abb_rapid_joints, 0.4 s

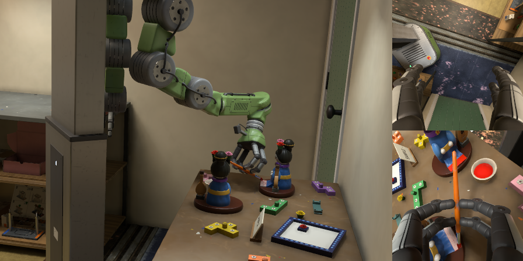R joints -9 -15 66 34 95 153 20, 389 -239 863, -43 -38 -82, -26 92 -29, 4, tips 18 -11 129, 18 9 129, -18 10 129, -18 -11 129. L joints 73 -21 22 107 54 -139 -134, 173 458 861, 0 0 -100, 42 91 0, 126, tips 18 74 147, 18 -74 147, -18 -74 147, -18 74 147. Torso joints 785. Base. Camera -588 -1533 1385, 50 83 -23, 86 -50 6
T_ROB_R: MoveAbsJ [-9.0,-14.9,66.3,34.1,95.1,152.9,20.1], vmax, fine, tool0;
T_ROB_R: g_MoveTo 4.5;
T_ROB_R: Set_thumb [18.4,-11.0,129.3];
T_ROB_R: Set_index [18.4,9.5,129.4];
T_ROB_R: Set_middle [-18.4,10.2,128.9];
T_ROB_R: Set_ring [-18.4,-10.7,129.2];
T_ROB_L: MoveAbsJ [73.1,-20.7,22.3,106.8,54.1,-139.3,-134.2], vmax, fine, tool0;
T_ROB_L: g_MoveTo 126.1;
T_ROB_L: Set_thumb [18.4,74.0,146.6];
T_ROB_L: Set_index [18.4,-74.1,146.5];
T_ROB_L: Set_middle [-18.4,-74.1,146.5];
T_ROB_L: Set_ring [-18.4,74.1,146.5];
Set_torso [785.2];
Set_base [0.0,0.0,0.0];

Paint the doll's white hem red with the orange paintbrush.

T_ROB_R: MoveAbsJ [-5.0,-22.8,70.1,38.8,94.8,150.9,17.5], vmax, fine, tool0;
T_ROB_R: g_MoveTo 0.0;
T_ROB_R: Set_thumb [18.4,-3.8,125.0];
T_ROB_R: Set_index [18.4,-4.4,120.2];
T_ROB_R: Set_middle [-18.4,-5.8,117.0];
T_ROB_R: Set_ring [-18.4,5.6,119.4];
T_ROB_L: MoveAbsJ [73.1,-20.8,22.3,106.8,54.1,-139.3,-134.2], vmax, fine, tool0;
Set_base [0.1,-0.2,0.0];
